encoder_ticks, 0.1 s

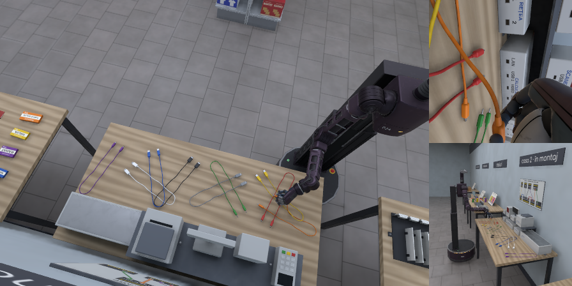R joints 4 13 4 84 -39 -54 3, 457 -400 886, -9 -76 -64, 99 -12 0, 2, tips 15 27 90, 16 47 92, 5 36 54, -8 34 49, -18 33 44. Torso joints 831. Base. Camera 865 -716 2210, -43 -5 -90, -24 97 6
2089,2194,2092,3008,1600,1435,2081,2,15,27,90,16,47,92,5,36,54,-8,34,49,-18,33,44,831,0,0,2048

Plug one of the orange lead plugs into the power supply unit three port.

2035,2200,2025,3083,1602,1483,2028,0,18,49,76,20,27,75,5,37,53,-8,35,48,-18,34,44,831,0,0,2048
